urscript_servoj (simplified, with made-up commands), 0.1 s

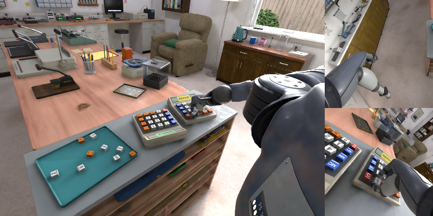R joints 90 138 -119 129 20 -47 80, 204 -610 50, 9 -14 -99, 55 -82 17, 11, tips 15 29 124, 15 64 126, 7 45 63, -10 43 56, -22 42 51. L joints 88 51 -61 120 68 -98 61, 503 197 294, 0 0 -100, -100 0 0, 96, tips 15 12 123, 21 -106 124, 4 -106 125, -13 -107 122, -28 -104 102. Torso joints 617. Base. Camera 255 123 534, 13 -83 -55, -98 -19 6
right: servoj([1.5732, 2.4143, -2.0774, 2.2466, 0.3537, -0.8142, 1.3881])
right: rq_move(227)
right: set_thumb([0.015, 0.029, 0.124])
right: set_index([0.015, 0.064, 0.126])
right: set_middle([0.007, 0.045, 0.063])
right: set_ring([-0.010, 0.043, 0.056])
right: set_little([-0.022, 0.042, 0.051])
left: servoj([1.5322, 0.8977, -1.0663, 2.0969, 1.1877, -1.7182, 1.0634])
left: rq_move(0)
left: set_thumb([0.015, 0.012, 0.123])
left: set_index([0.021, -0.106, 0.124])
left: set_middle([0.004, -0.106, 0.125])
left: set_ring([-0.013, -0.107, 0.122])
left: set_little([-0.028, -0.104, 0.102])
set_torso([0.617])
set_base([0.000, 0.000, 0.0000])

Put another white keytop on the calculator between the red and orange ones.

right: servoj([1.5061, 2.3913, -2.0015, 2.2387, 0.4702, -0.8071, 1.3571])
right: rq_move(214)
right: set_thumb([0.015, 0.025, 0.124])
right: set_index([0.015, 0.067, 0.126])
right: set_ring([-0.011, 0.043, 0.055])
right: set_little([-0.021, 0.041, 0.051])
left: servoj([1.5277, 0.8979, -1.0649, 2.0983, 1.1847, -1.7179, 1.0636])
set_torso([0.618])
